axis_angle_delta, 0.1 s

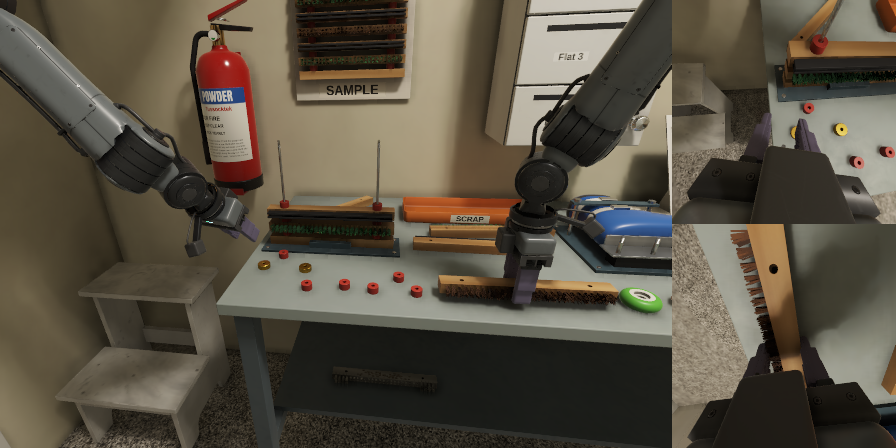R 50 -380 28, 0 0 -100, 100 1 0, 44. L 121 158 83, 65 -17 -74, -25 -97 0, 36. Base. Camera -514 -140 402, 90 14 -41, 14 -99 -3

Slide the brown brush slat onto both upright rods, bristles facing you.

right position: 0.4 1.7 3.8; rotation: -0.46 -0.88 0.09 0.5; gripper: 2.9
left position: 0.0 -0.1 0.0
